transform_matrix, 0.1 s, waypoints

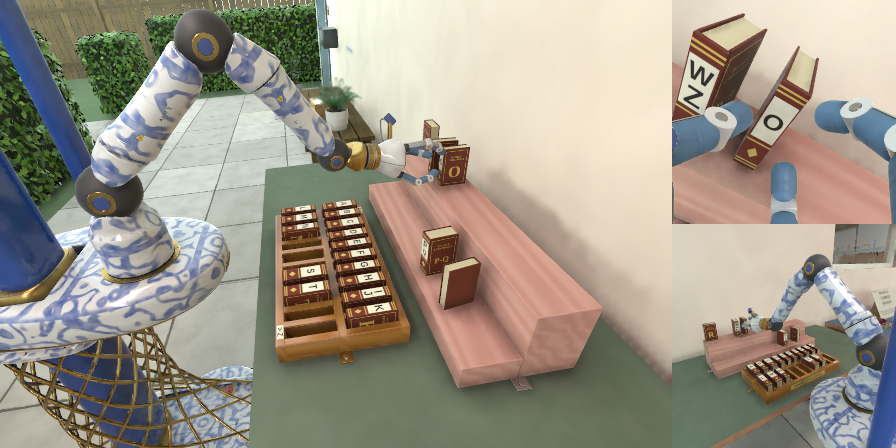R 752 98 1079, 97 11 -21, 10 -99 -2, 44, tips 0 -30 147, 26 15 147, -26 15 146. Base. Camera 430 -666 1430, 8 83 -55, 99 -14 -7
matrix: 0.210 0.105 0.972 0.752 0.000 -0.994 0.107 0.098 0.978 -0.022 -0.209 1.079; gripper: 0.044; thumb: 0.000 -0.030 0.147; index: 0.026 0.015 0.147; middle: -0.026 0.015 0.146
base: 0.000 0.000 0.000

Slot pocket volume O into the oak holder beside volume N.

matrix: 0.211 0.105 0.972 0.781 0.000 -0.994 0.107 0.098 0.978 -0.022 -0.209 1.064; gripper: 0.021; thumb: 0.000 -0.018 0.147; index: 0.015 0.009 0.147; middle: -0.016 0.009 0.146
base: 0.000 0.000 0.001
